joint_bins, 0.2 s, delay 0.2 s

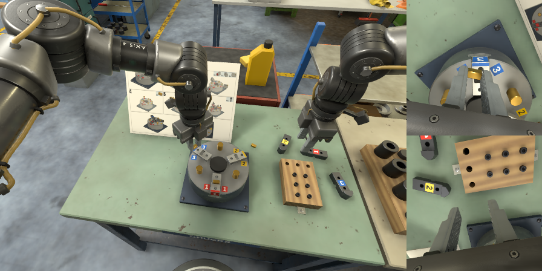R joints 111 41 -122 114 -68 7 75, 480 -305 171, 0 0 -100, -100 9 0, 38. L joints 98 2 -110 92 -70 7 37, 501 26 130, 1 0 -100, 60 -80 0, 19. Torso joints 842. Base. Camera 125 -1 652, 62 0 -78, -1 -100 0

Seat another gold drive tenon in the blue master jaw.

128 128 128 128 128 128 128 88 126 127 130 127 127 126 138 0 128 128 128 128
